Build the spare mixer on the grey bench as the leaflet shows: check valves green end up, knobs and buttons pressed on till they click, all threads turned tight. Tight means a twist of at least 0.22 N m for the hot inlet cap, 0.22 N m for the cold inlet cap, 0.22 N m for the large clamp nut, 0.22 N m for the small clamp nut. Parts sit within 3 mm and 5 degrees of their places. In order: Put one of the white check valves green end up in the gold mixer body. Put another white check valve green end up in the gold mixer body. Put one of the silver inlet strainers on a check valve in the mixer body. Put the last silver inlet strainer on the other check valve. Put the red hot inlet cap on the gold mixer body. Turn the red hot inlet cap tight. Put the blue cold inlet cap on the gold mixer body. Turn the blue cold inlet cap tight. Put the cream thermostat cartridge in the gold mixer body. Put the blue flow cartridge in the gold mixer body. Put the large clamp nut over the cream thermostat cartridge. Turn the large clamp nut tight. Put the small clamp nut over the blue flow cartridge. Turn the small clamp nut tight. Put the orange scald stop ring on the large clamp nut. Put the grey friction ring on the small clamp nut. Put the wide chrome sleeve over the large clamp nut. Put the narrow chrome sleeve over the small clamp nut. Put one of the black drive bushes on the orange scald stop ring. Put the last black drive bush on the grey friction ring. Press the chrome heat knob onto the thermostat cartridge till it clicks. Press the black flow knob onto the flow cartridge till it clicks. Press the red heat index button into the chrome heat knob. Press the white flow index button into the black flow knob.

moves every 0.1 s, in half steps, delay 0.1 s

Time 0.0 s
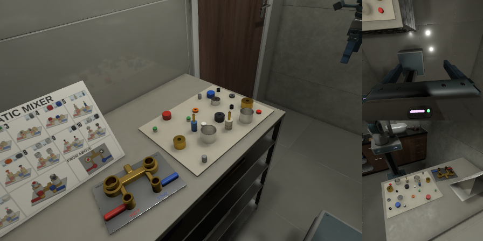C538 R641581430500600499572500570110e649464364

hold
B501500502
B503500509
B507500519
B510500529
B513500537
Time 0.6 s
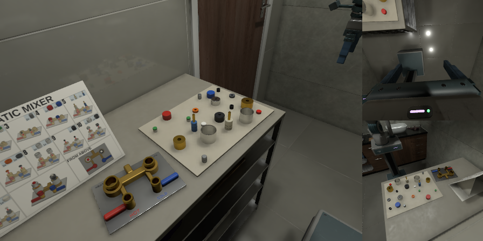C538 R636581430500600499569500572110e647464365

R497500499 B516501545
B520501554
B522501560
B524501566
B526502572
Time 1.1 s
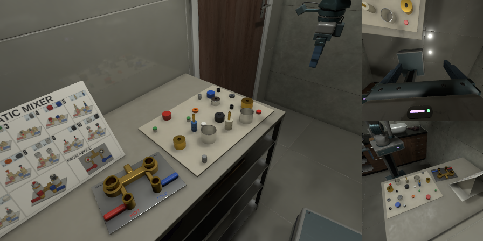C538 R608581428501600499555500584110e633464366

B528502577
R497500499 B530502580
B531502583
B531503586
B531503587
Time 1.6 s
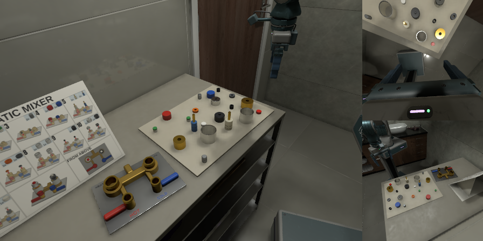C538 R566581415501600500529500596110e609464362

B531503585
B531503582
B530503580
B529502576
B527502572
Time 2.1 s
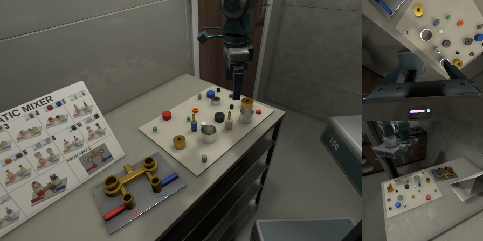C538 R528581388501600500498500600110e584464351

B525502567
B523502563
B520502554
B517501546
R501500502 B514501538
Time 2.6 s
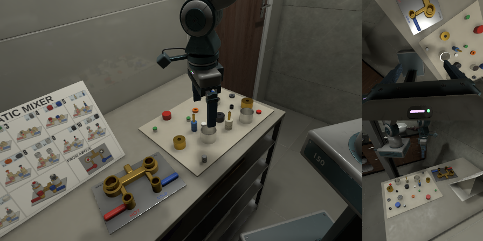C538 R506581362501600500476500597110e569464337

B511501531
R501500502 B508501523
B505501513
hold
R501500502
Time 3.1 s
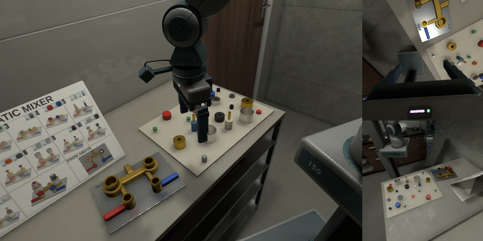C538 R500581351501600500468500595110e563464331

hold
hold
hold
R493508512500500500492 B500500500
R483518526501502502473
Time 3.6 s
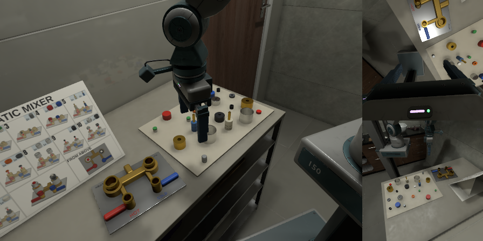C538 R500581351501600500468500595110e563464331

R470532548499508503500
R458544566498512501481
R454552580500516500500
R449556584500518500481
R449556584501520502500
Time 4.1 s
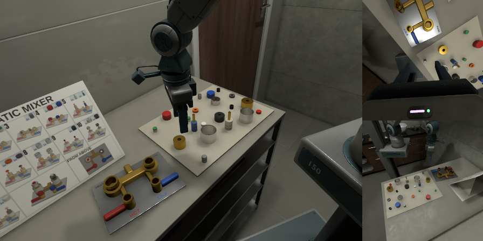C538 R490591367500600500477500597050e551471337

R448558587501520502487
R448558587501518502500
R448556587500518500500
R448556587500518500500
R447556585501518502500
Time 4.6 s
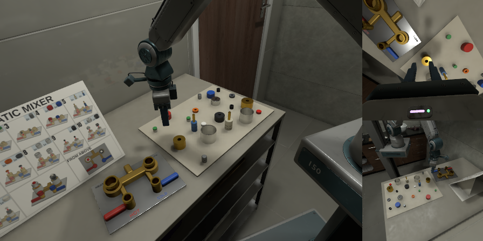C538 R477606389501600499494501600032e534488350

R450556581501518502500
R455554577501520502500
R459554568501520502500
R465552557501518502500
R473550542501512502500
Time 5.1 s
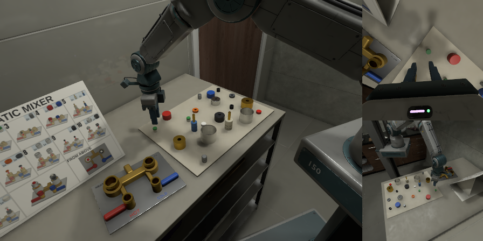C538 R465621409500600499511501599032e524511363

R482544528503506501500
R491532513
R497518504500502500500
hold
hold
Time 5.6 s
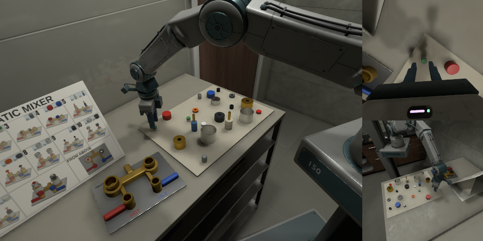C538 R462630414500600500516500599032e521524367

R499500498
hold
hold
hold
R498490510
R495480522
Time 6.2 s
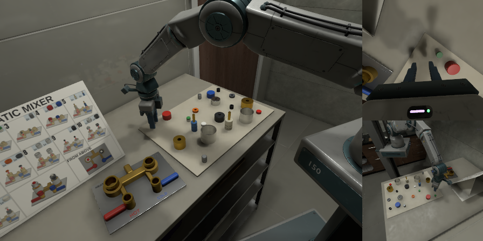C538 R462630414500600500516500599032e521524367

R490480545500504500500
R486490560500508500500
R487506553
R492516535500504500500
R496516515
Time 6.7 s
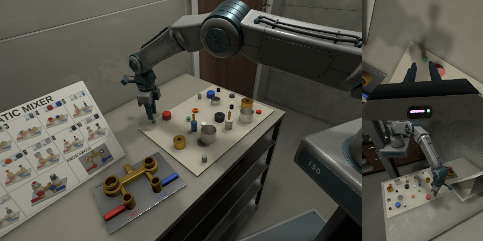C538 R459628425500600500519500598032e522532373

R498512505
hold
R500502500
hold
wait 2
R500508500
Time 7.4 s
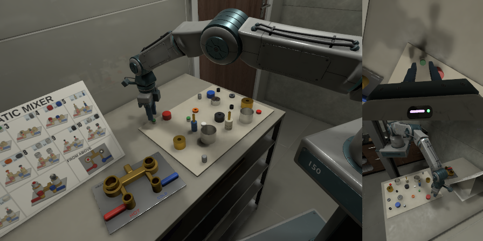C538 R459630427500600500520500598032e522537375

R500518500
R503526501
R503526501
R500518500
R497510499
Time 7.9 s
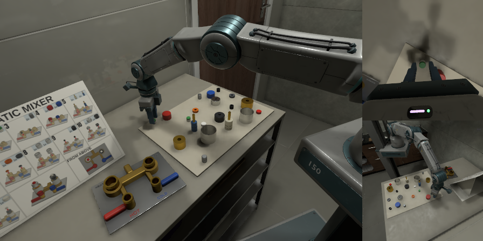C538 R459635427500600500520500598032e521540376

hold
hold
R500500500500500500468
hold
hold
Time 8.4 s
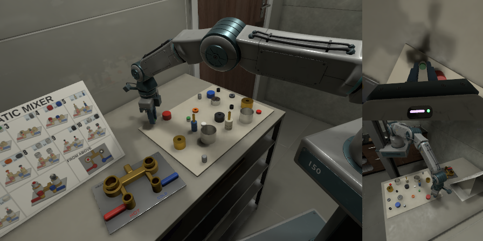C538 R459636427500600500520500598017e521541376

hold
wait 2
R501484497
R501468488
R496456460
R493454430
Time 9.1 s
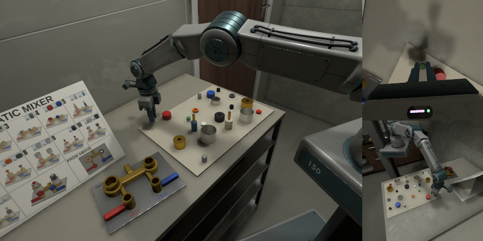C538 R459632425500600500520500598017e521538375

R492458404
R493468393500500500500
R492478386
R490482385
R490482385
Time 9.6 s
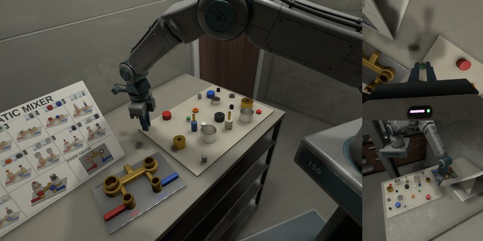C538 R457623399500600500520500598017e519518360

R491482387
R492484386
R492484386
R491484387
R491482387e501478428
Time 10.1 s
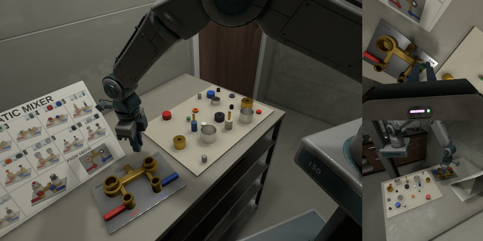C538 R454619369500600500520500598017e518507342

R491484389e501482428
R491486393
R493494401
R494500412
R494512432
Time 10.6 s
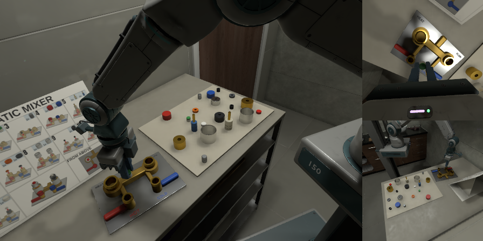C538 R452616342500600501520499598017e519502324

R496522453
R498524477
R499516494
hold
hold
